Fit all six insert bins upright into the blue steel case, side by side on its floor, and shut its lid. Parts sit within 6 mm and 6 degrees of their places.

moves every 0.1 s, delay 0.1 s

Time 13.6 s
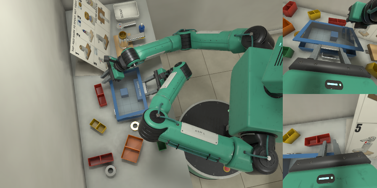C570 R455806377432569475469504595021e566803436 L508803366420558483479500598060e516728302

R492501494
R482505490
R479511488
R482515490
R489516494500500500500
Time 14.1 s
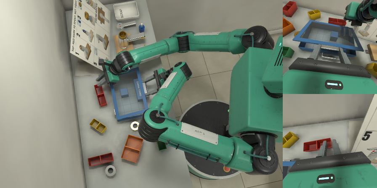C570 R447809373433569475469504595021e562802432 L508803366420558483479500598060e516728302

R497513497
R501508499
R501502499
hold
hold
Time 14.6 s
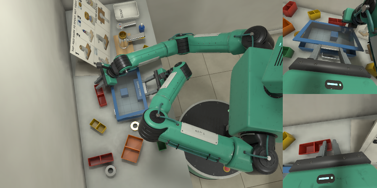C570 R445814373433569474469505595021e561803429 L508803366420558483479500598060e516728302

R501499499501500500479
hold
R501498499500500500500
hold
R500497499
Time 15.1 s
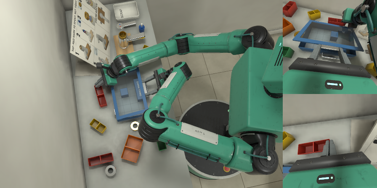C570 R445814373433570475469504595002e561803429 L508803366420558483479500598060e516728302

R500494499
R501485499
R502476499500498500500
R503468499500491500500
R504465501500483500500e490482510
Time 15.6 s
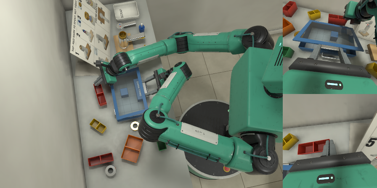C570 R445807372433570473466504594002e560801430 L508803366420558483479500598060e516728302

R507465505500474499500e491479514
R510468509499468499500
R513475515499466500500
R516482520499465500500
R518488524499464500500
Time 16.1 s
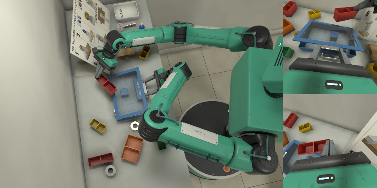C570 R450792378456570444424504565002e556790439 L508803366420558483479500598060e516728302

R519493527499464500500
R521499528500465500500e488481498
R522502529500466500500 L501498498
R522505529500467499500 L500495498500500499500
R521508528501471499500 L498489497500500498500
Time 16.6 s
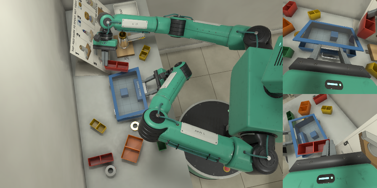C570 R460791393498569427400504506002e552780442 L508803366420558483479500598060e516728301

R517512522501479500500 L494478496501500496500
R512515515501488500500 L489469495501500495500
R507510507501495499500 L482463494501500493500
L476460492502499492500
R501500499 L469460491502499491500
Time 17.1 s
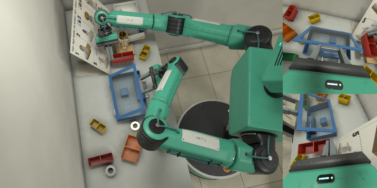C570 R467797402518569430402504479002e549774441 L502789365427567484479500598060e515721292

R501500498500500500500 L463462489502499491500
L457467488503499491500e501488471
L454472487503499490500
L453479487502499490500
L453485487502499491500
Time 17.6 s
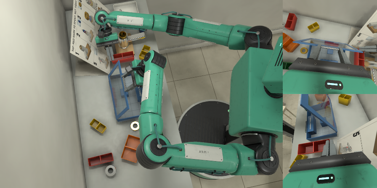C570 R467797402518569430402504479002e549775441 L482772360441580488479500598060e515713276

L455492488502499493500
L460497489501499494500
L468500490501500495500
L475502492501500496500
L484502494500500497500
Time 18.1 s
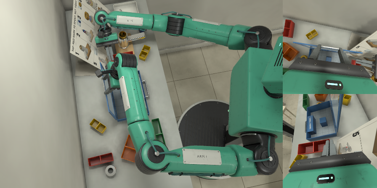C570 R466797402518569430402505479002e549775441 L461769355453588490479500598060e514716272

R501498499 L491501496
L495500497
hold
L499500498
R501499499
R502499497 L499500498500499501516
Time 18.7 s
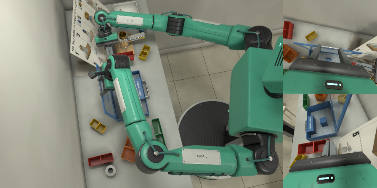C570 R466797402518569430402504479002e549774441 L457770355455589491479500598060e514718272

R505500487 L499499498
R509502475 L500500497499500500500
R514503460501499499500 L500499498
R516503451501499498500 L500497498
R513504457501499498500 L500489498
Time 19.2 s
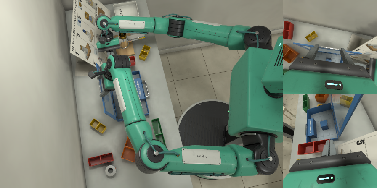C570 R470798393519570431402505479002e551779440 L457769355455589490479500598076e514718272

R509506471500499498500 L502480497
R505504486 L507475490500500501500
R503502494500500499500 L514476479500500502500
R502500497 L522482463499500504500
L528489451498500506500e510488450
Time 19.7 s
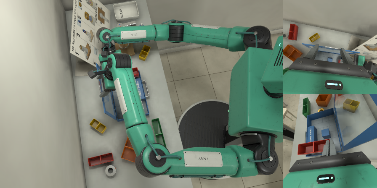C570 R473801379521569431403508478002e551783436 L459760350453588490479500598076e515713267

Re499501495 L532494443498500507500e514490443
L534497441498500508500
L535498441498500508500
L535498442498500508500
L535500443498500508500
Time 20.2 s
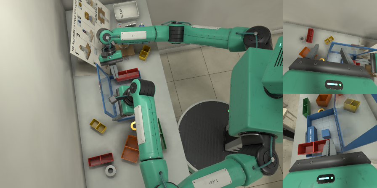C570 R473801379522570431403508478002e551784435 L475757321442580488480500598076e523709236

L533504445497500507500e529506450
L528514453498499506500e525511459
L521523465498499505500e517517469
L513528479499500503500e509517482
L506526491
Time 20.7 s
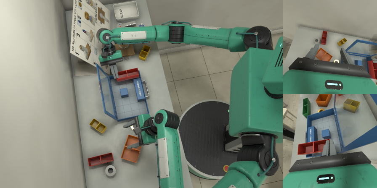C570 R473800379522570432403508478002e551784435 L489762295431571486479500598076e536714211

L503516498
L502505500
hold
hold
hold
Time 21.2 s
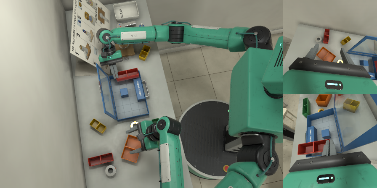C570 R473801379522570432403508478002e551784435 L491770292431571486480500598076e536717209

hold
R501499501 L501499501
R502499502 L501499502
hold
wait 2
R502502501
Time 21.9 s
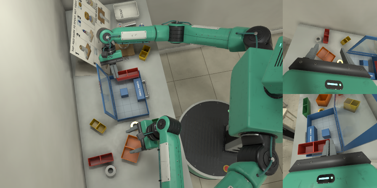C570 R473801379522570431403508478002e551784436 L491770293431571486480500598076e536717209

R503504502499500501500
R503506501
R502505501 L501499501
R501506503
R500507504
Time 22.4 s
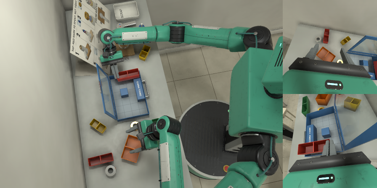C570 R474803380521569431403507478002e552786436 L490770293431571486480500598076e536717209

R501508502500500501500
R503510500500500503500
R504512500500500503500
R504514501499500502500
R503513501499500501500
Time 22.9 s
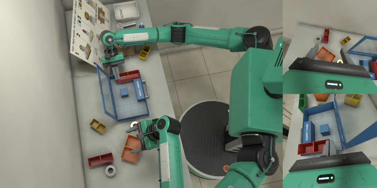C570 R474809380519570431403504478002e554788437 L491770293431571486480500598076e536717209

R502511501
R501507500
R502505500 L501499500
hold
hold
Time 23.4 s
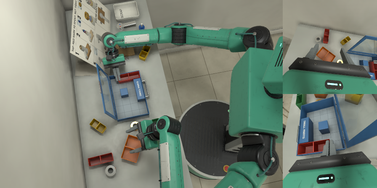C570 R475813380518569430403503478002e556790437 L491770293431571486480500598076e536717209

hold
R501502500500500500519 L492509504500502500460
R501501500 L482519508500506500460
R501500500 L472530513501516501460
R501496500 L465536517502525501470e503521490
R501490499 L462540518502532501500e506520488
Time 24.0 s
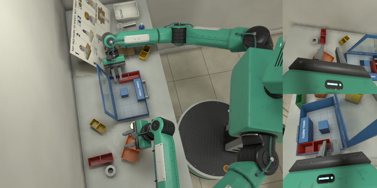C570 R475814381518569430403503478021e556790437 L483778296430571493490500600032e535722209

R501481500 L462539519503535501500
R501469502500504500500 L463539519503534501500
R499459505500508501500 L466537517503530501500
R497458512500513501500 L474529514502521501500e490507510
R495459520500517501500e506494516 L481520510501512501500
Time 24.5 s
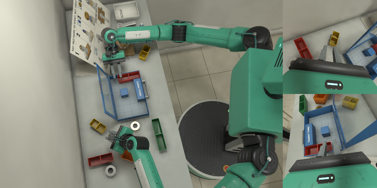C570 R474802381514570430401503483021e556788440 L463799306438570534545496589021e535732207

R495468528500519501500 L490509506501505501500
R494478536500520501500 L497504503501502500500
R492488546500522501500 L500500500500501500500
R491494552501523501500
R492498554501522501500 L501499500
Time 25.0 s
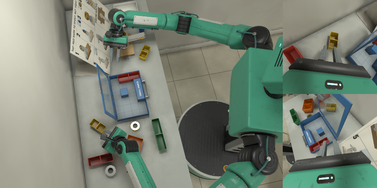C570 R471788397487570430402501519021e563786452 L458805308442570542555496583021e532733210

R493499549500518501500
R495500538500512500500e510499510
R497499527501506500500e504499504
R499500514
R500499504
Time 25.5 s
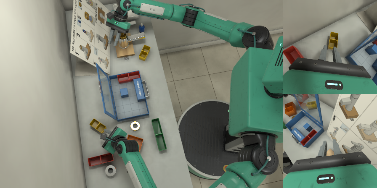C570 R468788421468571437411500545021e572785461 L458805309442570542555496583021e532733210

hold
hold
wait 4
L502499499
R502499499
L501499500
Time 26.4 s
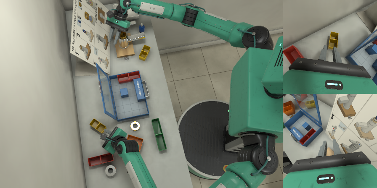C570 R467788422468571437411500545021e572785462 L458805308442570542555496583021e533733210

hold
L496501503
L487505509
L481511513
R500499500 L480517514e483508523
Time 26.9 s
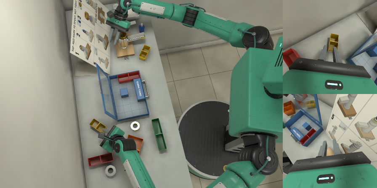C570 R468788421468571437411500545021e572785462 L454807311442570542556496583021e531733212

L485519511e487510518
L493517505e492512511
L499511501e497508504
Le498504503
hold
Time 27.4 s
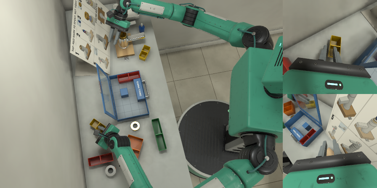C570 R467788421468571437411500545021e572785462 L449816315442570542556496583021e526738219

hold
hold
L501500499501500500479
hold
hold
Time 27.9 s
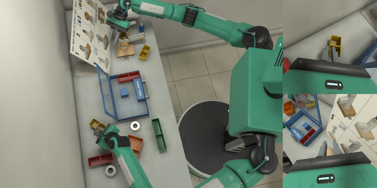C570 R467788422468571437411500545021e572785462 L448816315442569543556495583002e526739219

L501498500
L501497500
L501495500
L503490499
L507484497500502500500
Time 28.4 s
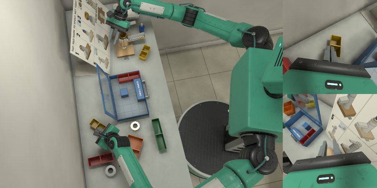C570 R467788421468571437411500545021e572785462 L448815315442569543555495583002e526738219

L518480492500505500500e509483488
L529478486500509500500e517478479
L540477482500513500500e524475473
L546478484500516500500e527480472
L548480495500518500500e524489476
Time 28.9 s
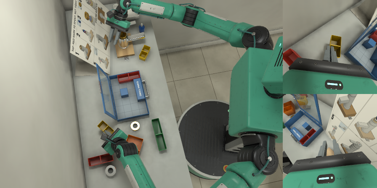C570 R468788421468571437411500545021e572785462 L462804308449569551567496574002e533729209

L547484508500518499500e518500481
L546487525500520499500
L544491539501522500500
L541494549502522501500
L538498551502520500500e477499524
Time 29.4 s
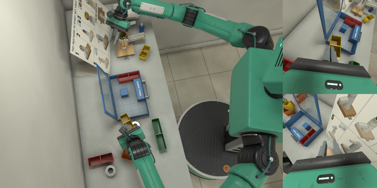C570 R467788421468571437411500545021e572785461 L486797318470569566589496545002e540727202

L533502548502517500500e475500528
L528505542502514501500e477503528
L521508531501509501500
L513509519500504500500
L507505509
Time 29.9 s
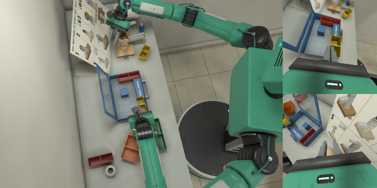C570 R467788422468571437411500545021e572785461 L500800340487567573598496522002e529727215

L504502504
L502500501501500500500
hold
hold
hold
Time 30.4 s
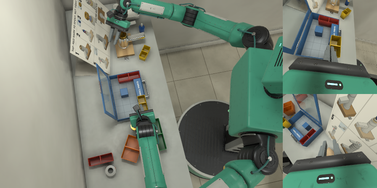C570 R467788422468571437411500545021e572785462 L501801341487567573598495521002e528728218

L501504499500500501500
L501507499
L501508499
L501506500
L502505498
L502505496
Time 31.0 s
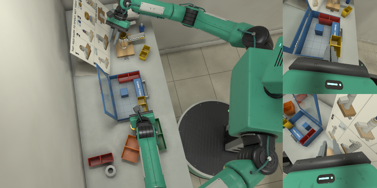C570 R467788421468571437411500545021e572785462 L501804341487567573598496521002e527730218

L502508498499500500500
L502511501
L502514502498500500500
L502515501498500500500
L503513501e495504507
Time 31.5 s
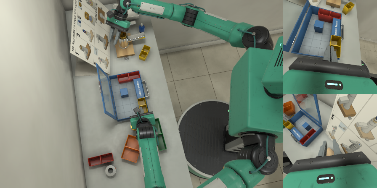C570 R467788422468571437411500545021e572785462 L501809341487568572598496521002e526733219

L503511500e496506507
L502508500
L501505499
L501502500
hold
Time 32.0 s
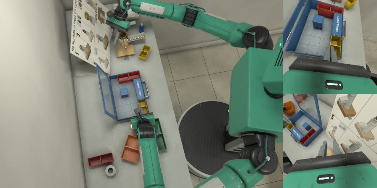C570 R467788421468571437411500545021e572785462 L502815341487569571598496521002e525736220

hold
L501500500500500500519
hold
L501498500
L502495500
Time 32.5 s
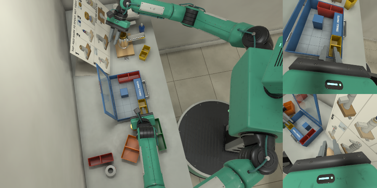C570 R467788422468571437411500545021e572785461 L501815341487569571598497521021e525736220

L502488499
L503481498
L507476490
L512477478499500500500e516483480
L520483461498500499500e527483467
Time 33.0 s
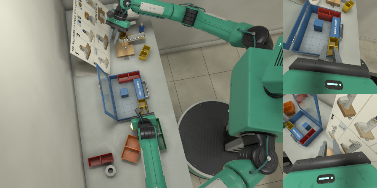C570 R467788422468571437411500545021e572785462 L503807338487569571598497521021e527732217

L527491449497499499500
L531496442496499498500e549509449
L532499441496499498500e556516450
L530501444496500498500e559515454
L527502451497500499500
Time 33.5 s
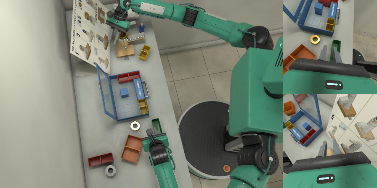C570 R467788421468571437411500545021e572785462 L517803309487573567597496523021e550731193

L521505464498500499500
L513506476e528514487
L507505488
L503503495
hold
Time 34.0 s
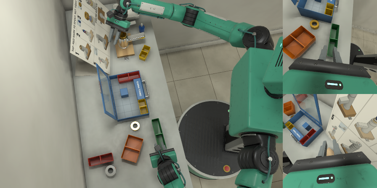C570 R467788421468571437411500545021e571785461 L524806295488575565597496523021e571738180

L501500499499500500500
hold
L501499500
L500500502
L498503511
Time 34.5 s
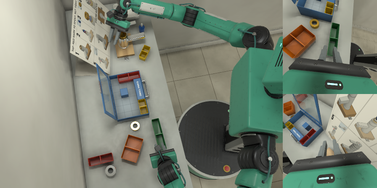C570 R467788421468571437411500545021e571785461 L524806294488576564597496523021e571738180

L496508520
L494514524
L494518522501500500500
L497518514
L500514505
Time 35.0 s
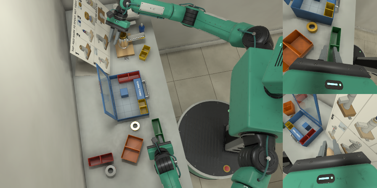C570 R467788421468571437411500545021e571785461 L521813305488575565597495523021e558738186

L502508501
hold
hold
hold
L501500500500500500479
hold
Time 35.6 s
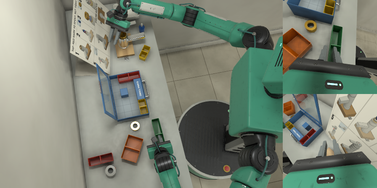C570 R467788421468571437411500545021e572785461 L521816305488575565597495523021e556740188

L501499500
L501498500
L501497500
L501495500
L501488500e500493501
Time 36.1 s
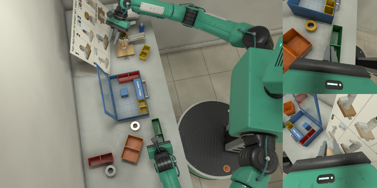C570 R467788421468571437411500545021e572785461 L521816305488575565597495523002e556739188

L500479501
L497471506
L492467513
L483472524
L475481533500501500500
